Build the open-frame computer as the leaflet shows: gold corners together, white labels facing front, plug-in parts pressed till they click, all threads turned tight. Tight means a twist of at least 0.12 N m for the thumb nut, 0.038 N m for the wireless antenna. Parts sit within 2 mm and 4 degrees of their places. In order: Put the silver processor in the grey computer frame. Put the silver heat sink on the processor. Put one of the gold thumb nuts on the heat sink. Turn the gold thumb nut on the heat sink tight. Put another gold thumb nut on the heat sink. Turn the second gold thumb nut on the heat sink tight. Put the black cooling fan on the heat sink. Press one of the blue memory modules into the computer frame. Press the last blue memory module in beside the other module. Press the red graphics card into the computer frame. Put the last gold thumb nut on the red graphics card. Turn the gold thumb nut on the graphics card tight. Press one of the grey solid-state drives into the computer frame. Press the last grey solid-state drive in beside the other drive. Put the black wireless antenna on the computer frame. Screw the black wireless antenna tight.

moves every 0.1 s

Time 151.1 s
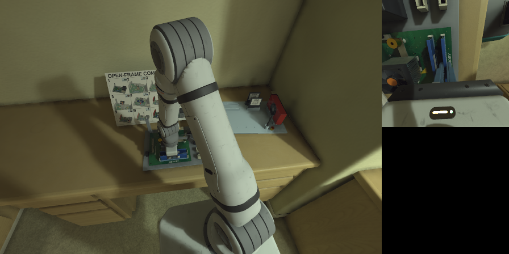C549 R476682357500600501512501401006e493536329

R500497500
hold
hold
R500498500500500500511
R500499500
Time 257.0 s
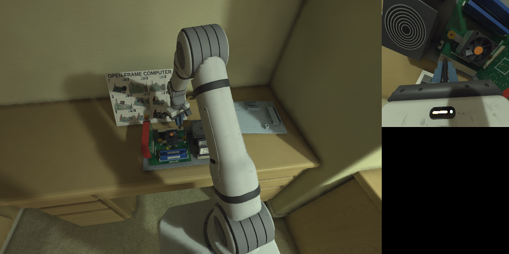C549 R482670400499600500423500436012e504543342

R501503500500501500500
hold
R501503500500500500510
R501503500500500500508
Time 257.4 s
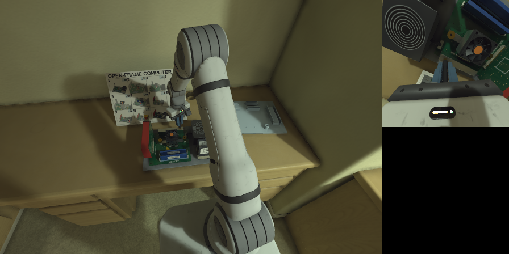C549 R482670400499600500423500436013e504543342

hold
hold
R500499499500496500500
R500499500500478500500
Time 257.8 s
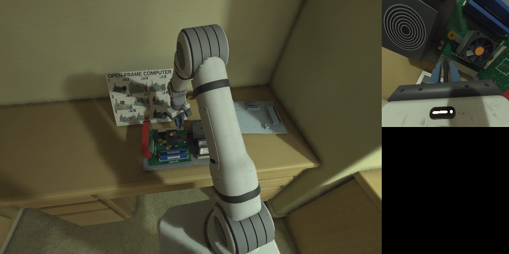C549 R482671400499600500424500435020e504543342

R500499500500457500500
R500500500500448500500
R500500500500446500500
R500500500500446500500
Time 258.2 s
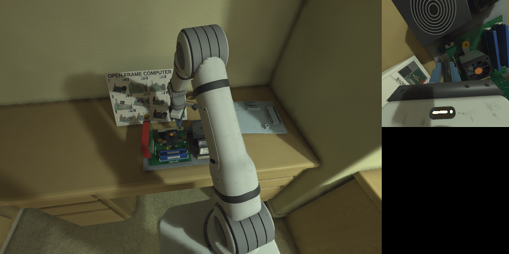C549 R482671400500600500486500401020e504543342

R500500500500446501500
R500500499500446501500
R501500500500446500500
R500499500500446500500
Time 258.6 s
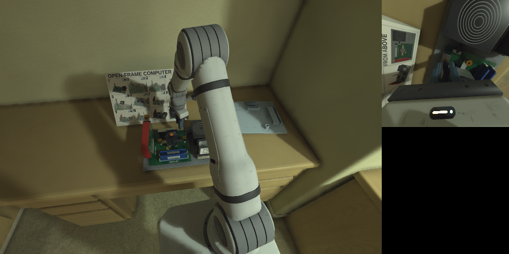C549 R482671400499600500562501422020e504543342

R500500500500446500500
R500500500500446500500
R500500500500446500500
R500500500500446500500
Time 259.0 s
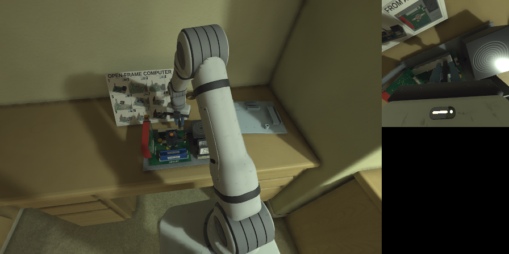C549 R482671400499600500600501491020e504543342

R500500499500446500500
R500500499500446500500
R500499500500446500500
R500499500500447500500
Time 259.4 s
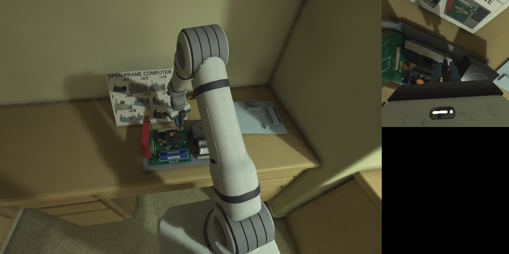C549 R482671400499600500575501566020e504543342

R500500500500447500500
R500500500500446500500
R500500500500446500500
R500500500500446501500
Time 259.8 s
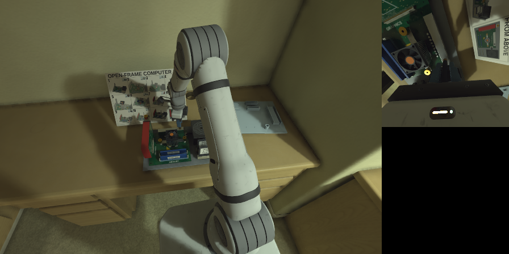C549 R482671400500600500504500600020e504543342

R500500500500446501500
R500500500501446500500
R500499500501446500500
R500499499500446500500
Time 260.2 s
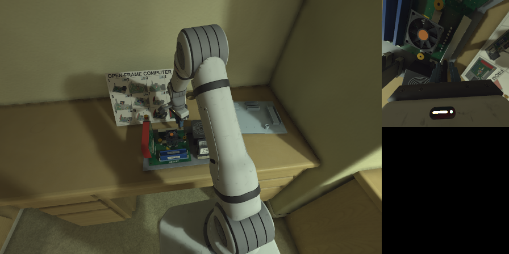C549 R482671400499600500430499571020e504543342

R501500500500450500500
R500500500500469500500
R500500500500489500500
hold
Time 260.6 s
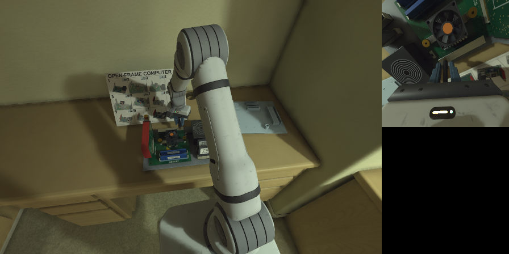C549 R482671400499600500405499531020e504543342

R500500500500500500490
hold
hold
hold
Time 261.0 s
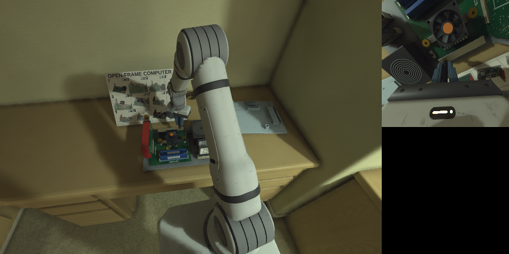C549 R482671400499600500405499531013e504543342

R500500500500504500500
R500500500500523500500
R500500500500544500500
R500500500500554500500
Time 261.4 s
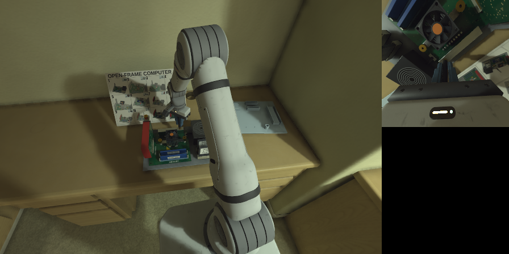C549 R482671400499600500420500561012e504543342

R500499500500555500500
R500499500500555500500
R500499500500555500500
R500499500500556500500
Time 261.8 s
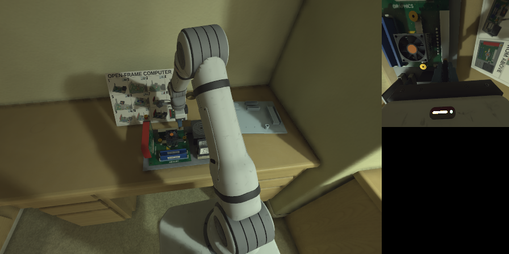C549 R482671400499600500491500600012e504543342

R500499500500556500500
R500499501500555500500
R500499501500555500500
R500499501500555500500
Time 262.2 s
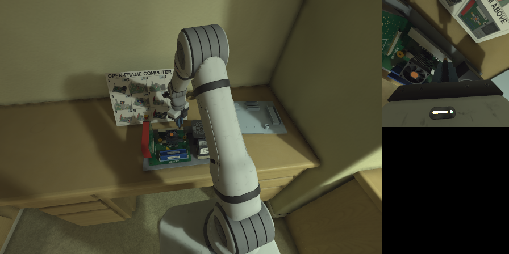C549 R482671400499600500568500574012e504543342

R500499501500555500500
R500499501500556500500
R500499501500556500500
R500499502500555500500
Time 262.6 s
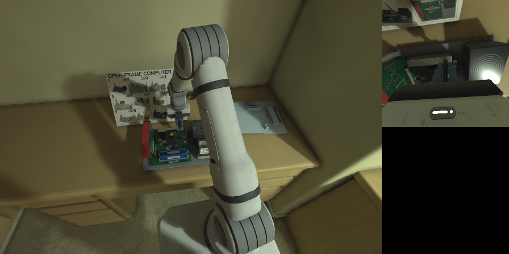C549 R482671400499600500600501499012e504543342

R501499502500555500500
R501499502500555500500
R501499501500555500500
R501499501500556500500
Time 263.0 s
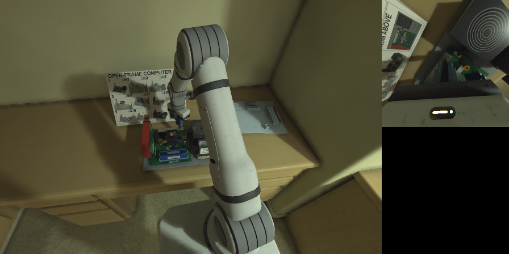C549 R482671400499600500567501426012e504543342

R501499501500556500500
R501499501500555499500
R502499501500555499500
R502499501500555500500
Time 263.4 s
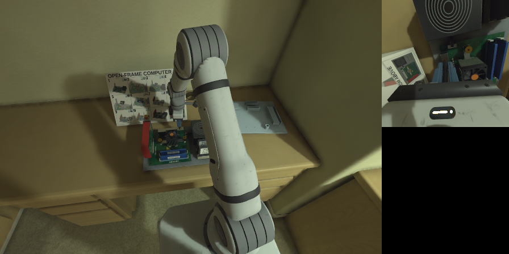C549 R482671400499600500490500401012e504543342

R502499500500555500500
R501499500500556500500
R501499500500552499500
R501499500500532499500
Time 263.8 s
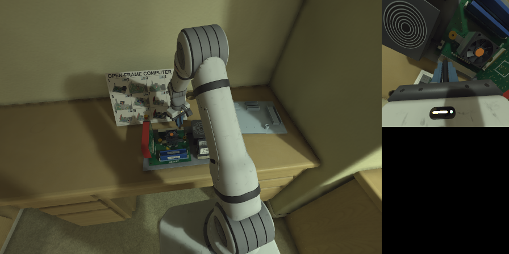C549 R482671400499600500421499439012e504543342

R501499500500511500500
hold
hold
R501499500500500500507
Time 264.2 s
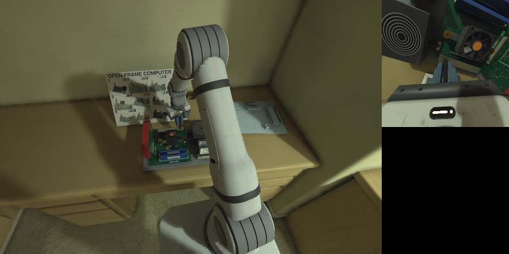C549 R482671400499600500415499448012e504543342

hold
hold
hold
R500500499500495499500
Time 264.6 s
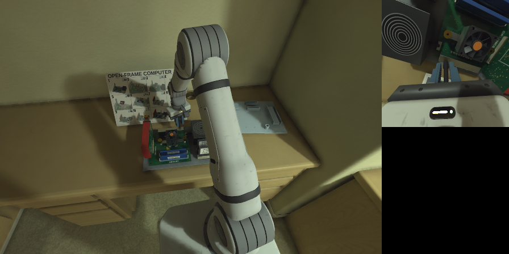C549 R482671400499600500415499447019e504543342

R500500499500476500500
R500500500500456500500
R500499500500447500500
R500500500500445500500
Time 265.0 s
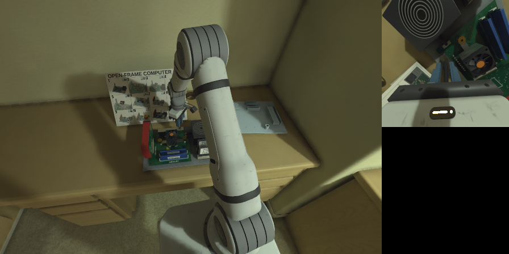C549 R482671400499600500464500407019e504543342

R500500500500445500500
R500500500500445500500
R500499500500445500500
R500499499500445500500
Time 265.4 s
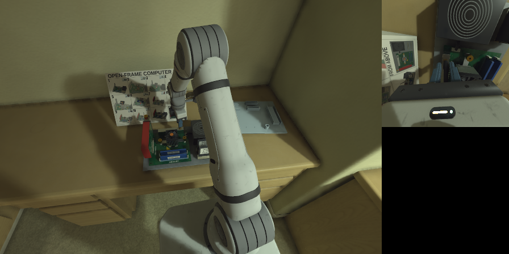C549 R482671400500600500545501410019e504543342

R500500499500445500500
R500500500500445500500
R500500500500444500500
R500500500500444500500
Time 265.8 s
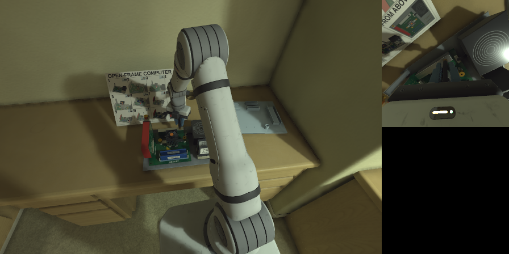C549 R482671400499600501596501473019e504543342

R500500500500445500500
R500500500500445500500
R500499500500445500500
R500499500500445500500
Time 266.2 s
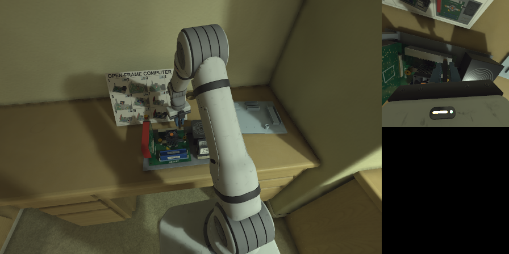C549 R482671400499600501585500553019e504543342

R500500500500445500500
R500500500500445500500
R500500500500445500500
R501499500500444500500
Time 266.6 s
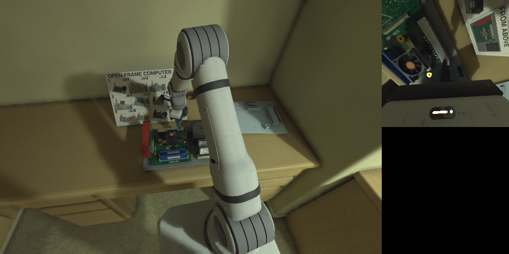C549 R482671400499600500518500598019e504543342

R501500499500444500500
R500500500500445500500
R499500500501445500500
R500499500501445500500
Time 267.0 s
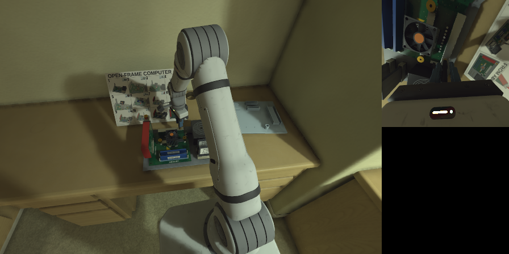C549 R482671400499600500439499580019e504543342

R500499499500445500500
R500500500500449500500
R500500500500468500500
R500500500500488500500
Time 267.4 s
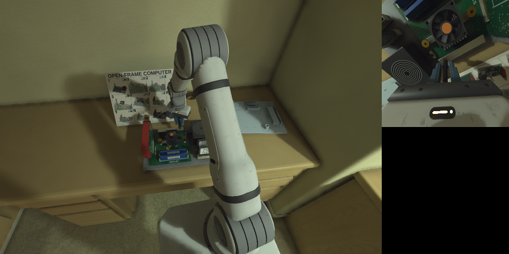C549 R482671400499600500405499532019e504543342

hold
R500500500500500500490
hold
hold
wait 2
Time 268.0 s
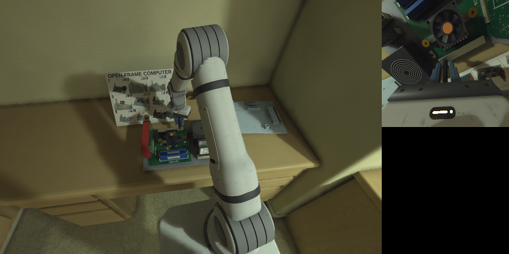C549 R482671400499600500405499531017e504543342

hold
R500500500500504500500
R500500500500523500500
R500500500500544500500
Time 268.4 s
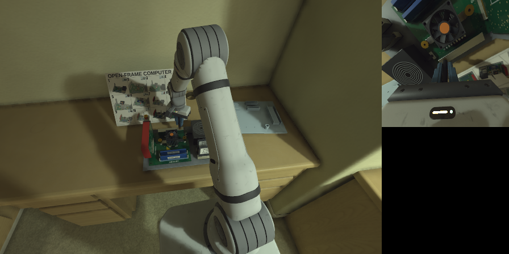C549 R482671400499600500411499545012e504543342

R500499500500554500500
R500499500500555500500
R500499500500555500500
R500499500500555500500
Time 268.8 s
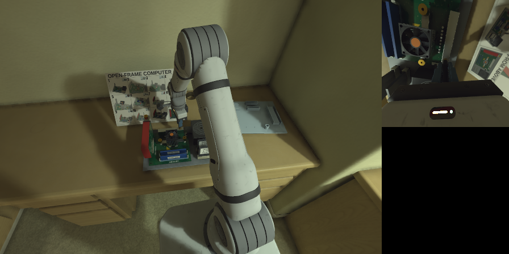C549 R482671400499600500471500596012e504543342

R500499500500556500500
R500499500500556500500
R500499501500555500500
R500499501500555500500
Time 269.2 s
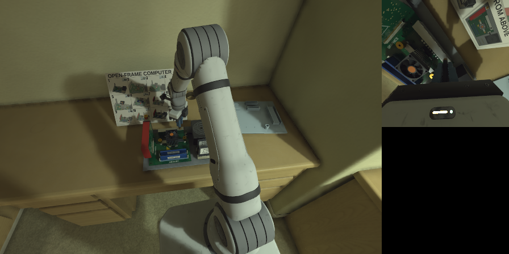C549 R482671400499600500552500586012e504543342

R500499501500555500500
R500499501500555500500
R500499501500556500500
R500499502500556500500
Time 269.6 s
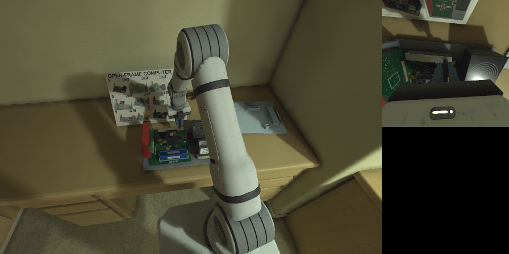C549 R482671400499600500598501519012e504543342

R500499502500555500500
R501499502500555500500
R501499502500555500500
R501499502500555500500
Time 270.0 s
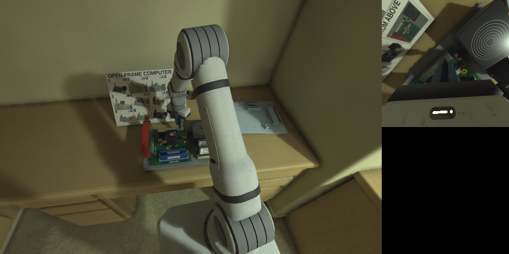C549 R482671400499600500580501440012e504543342

R501499501500556500500
R501499501500556499500
R502499501500555499500
R502499501500555499500
